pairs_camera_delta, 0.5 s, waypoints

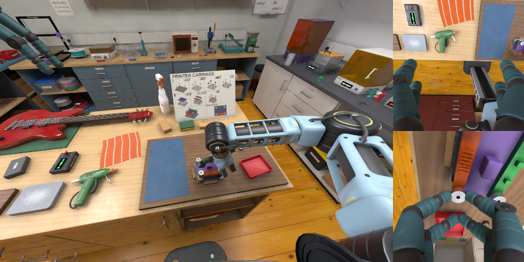R 116 148 546, 27 59 76, -38 -66 65, 14, tips 19 -15 131, 19 15 131, -19 6 127, -19 -6 127. L -372 -132 267, 0 71 71, 98 -12 12, 112, tips 19 66 131, 19 -66 131, -19 -66 131, -19 66 131. Base. Head -10 45. Camera 1448, 0 -70 -71

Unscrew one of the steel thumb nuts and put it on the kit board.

R: position x=-11 y=-17 z=-5 rotation rx=+0.0 ry=-27.8 rz=-28.0 grip=-14 thumb thumb_x=+0 thumb_y=+13 thumb_z=-6 index index_x=+0 index_y=-21 index_z=-10 middle middle_x=+0 middle_y=-8 middle_z=-5 ring ring_x=+0 ring_y=+9 ring_z=-5 | L: position x=+1 y=+0 z=+0 rotation rx=+0.1 ry=+0.0 rz=+0.0 | base forward=+0 left=+0 turn_left=+0.0
